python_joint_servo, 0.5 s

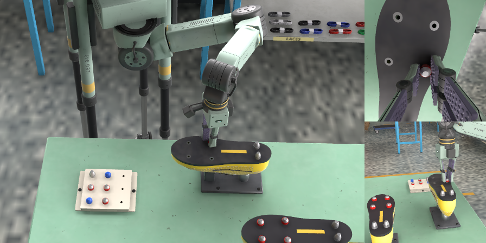R joints -72 108 67 109 64 105 54, 629 94 156, 0 0 -100, -99 14 0, 15. Torso joints 555. Base. Camera 1590 -389 1460, -61 25 -76, 34 94 4
arm.servo_j([-1.262, 1.880, 1.164, 1.911, 1.126, 1.825, 0.937])
arm.gripper.move(0.015)
torso.move(0.555)
base.move(0.000, 0.000, 0.000)

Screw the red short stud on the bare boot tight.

arm.servo_j([-1.257, 1.875, 1.157, 1.906, 1.129, 1.838, 1.995])
arm.gripper.move(0.008)
torso.move(0.554)
